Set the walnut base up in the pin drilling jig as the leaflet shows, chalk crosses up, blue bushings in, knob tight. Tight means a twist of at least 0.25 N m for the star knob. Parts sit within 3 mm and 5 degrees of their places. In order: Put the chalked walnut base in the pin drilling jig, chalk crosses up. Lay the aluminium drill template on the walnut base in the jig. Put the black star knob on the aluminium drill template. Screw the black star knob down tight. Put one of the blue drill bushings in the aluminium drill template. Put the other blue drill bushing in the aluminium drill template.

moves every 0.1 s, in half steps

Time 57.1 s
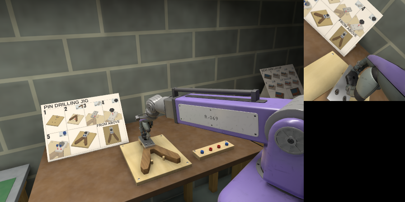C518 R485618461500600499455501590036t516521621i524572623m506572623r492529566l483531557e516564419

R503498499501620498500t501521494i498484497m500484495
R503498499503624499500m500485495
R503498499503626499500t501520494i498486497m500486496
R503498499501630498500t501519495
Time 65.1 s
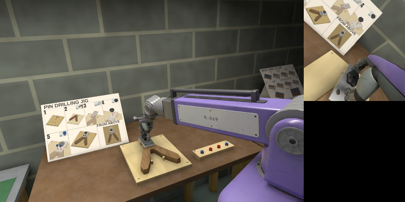C518 R485618461502600499452502588053t515514622i524581623m506582623r491531578l482532570e515565418

R503496503501384504500l500501501
R503498503501380504500
R501498503499374502500
R499496502499372502500
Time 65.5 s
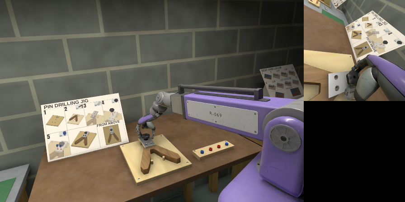C518 R485619461502600500404502527053t515514622i524581623m506582623r491531579l482532570e525565433

R499496502499372504500
R502496501497374503500
R502498501497374501500
R502496501497374501500
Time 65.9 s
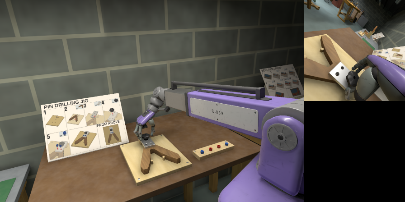C518 R485619461500600501416501447053t515514622i524581623m506582623r491531579l482532570e520565454

R500498500498374499500t500502500i500497500m500497500
R500496500496372499500t500506500i500494500m500493500
R500498500496390499500t500509500i500491500m500490500
R502496501496422499500t500510500i500495500
